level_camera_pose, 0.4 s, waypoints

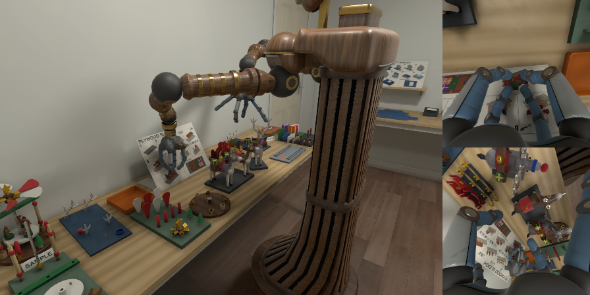R 98 365 1431, -11 99 8, -41 2 -91, 83, tips 0 -51 179, 146 0 157, 0 51 179, -146 0 157. L -267 599 1295, 1 100 0, 4 0 -100, 34, tips 0 27 178, 27 0 179, 0 -26 178, -26 0 179. Base. Camera 711, -1 35 93, 100 2 0
R525591608489599508459502409083t500500500i500500500m500500500r500500500 L433650574501600500504500400034t500500500i500500500m500500500r500500500 B500500500

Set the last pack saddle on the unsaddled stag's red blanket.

R529589632488599505421494439083 L433650574501600499504499400034t500499501i501500500m500499500 B500501500
